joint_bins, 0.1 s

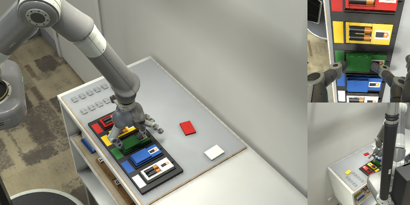R joints 36 40 22 121 -41 30 -12, 492 -129 64, 0 0 -100, 96 29 0, 58, tips 0 -41 175, 30 115 165, 0 40 178, -30 114 165. Torso joints 902. Base. Camera 299 -1163 1248, 19 70 -69, 96 -29 -2

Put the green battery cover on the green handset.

128 128 128 128 128 128 128 95 128 127 128 128 128 128 128 129 128 128 128 128 128 128 128 128
